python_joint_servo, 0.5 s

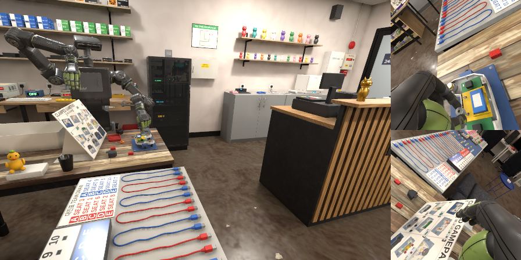R joints 142 24 -114 116 95 -69 87, 424 -44 1106, 0 0 -100, 100 0 0, 96, tips 15 -12 123, 21 106 124, 4 106 125, -13 107 122, -28 104 102. L joints 35 39 -28 97 27 -81 39, 559 305 832, -1 0 -100, -97 -23 0, 2, tips 16 -35 124, 16 -59 125, 7 -45 63, -10 -43 56, -22 -42 51. Torso joints 380. Base. Camera 1747 138 1244, -86 40 -32, 41 91 4
right.servo_j([2.481, 0.421, -1.986, 2.016, 1.666, -1.197, 1.526])
right.gripper.move(0.096)
right.move_thumb(0.015, -0.012, 0.123)
right.move_index(0.021, 0.106, 0.124)
right.move_middle(0.004, 0.106, 0.125)
right.move_ring(-0.013, 0.107, 0.122)
right.move_little(-0.028, 0.104, 0.102)
left.servo_j([0.611, 0.683, -0.490, 1.697, 0.467, -1.421, 0.674])
left.gripper.move(0.002)
left.move_thumb(0.016, -0.035, 0.124)
left.move_index(0.016, -0.059, 0.125)
left.move_middle(0.007, -0.045, 0.063)
left.move_ring(-0.010, -0.043, 0.056)
left.move_little(-0.022, -0.042, 0.051)
torso.move(0.380)
base.move(0.000, 0.000, 0.000)

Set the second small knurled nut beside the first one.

left.servo_j([0.496, 0.684, -0.535, 1.937, 0.383, -1.526, 0.834])
left.gripper.move(0.000)
left.move_thumb(0.017, -0.047, 0.120)
left.move_index(0.018, -0.047, 0.120)
left.move_middle(0.007, -0.044, 0.063)
left.move_ring(-0.011, -0.043, 0.056)
